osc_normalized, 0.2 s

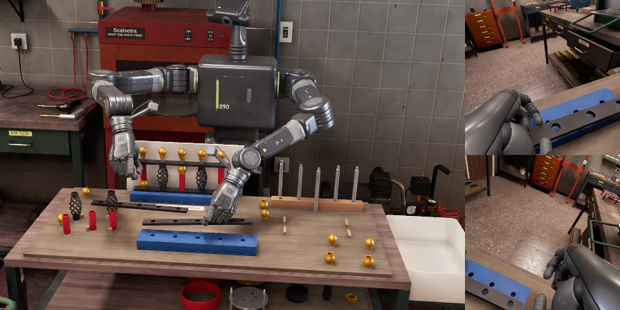R 645 -238 1086, 1 32 -95, 100 0 1, 12, tips 16 27 105, 18 65 105, 6 43 72, -10 40 64, -21 39 58. L 641 -50 956, 1 -49 -87, -100 2 -3, 11, tips 18 -29 108, 17 -64 109, 6 -45 63, -10 -43 56, -22 -42 51. Base. Camera 2189 118 1755, -93 -6 -35, -7 100 3

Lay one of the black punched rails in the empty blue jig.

[0.091, 0.092, -0.220, 0.057, -0.019, -0.011, 0.49, 0.000, 0.008, 0.000, 0.000, 0.000, 0.000, 0.000, -0.002, -0.006, 0.000, 0.000, 0.000, 0.000, 0.000, 0.000, 0.128, 0.009, -0.006, -0.007, 0.008, 0.013, 1.00, 0.000, 0.000, 0.000, 0.000, 0.000, 0.000, 0.000, 0.000, 0.000, 0.000, 0.000, 0.000, 0.000, 0.000, 0.000, 0.000, 0.000, 0.000]
